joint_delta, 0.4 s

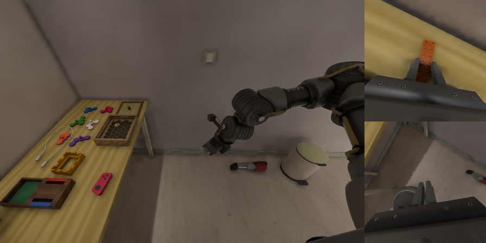R joints 99 40 -108 131 -62 -22 -37, 478 -184 203, 35 24 -91, 55 -83 0, 6. L joints 77 67 -122 65 -49 -14 4, 408 760 16, 0 45 -89, 100 0 0, 30. Torso joints 776. Base. Camera 132 -14 698, 73 -13 -67, -18 -98 0

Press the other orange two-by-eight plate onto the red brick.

R500500500501500500500502 L581552516575429461467470 B500500500
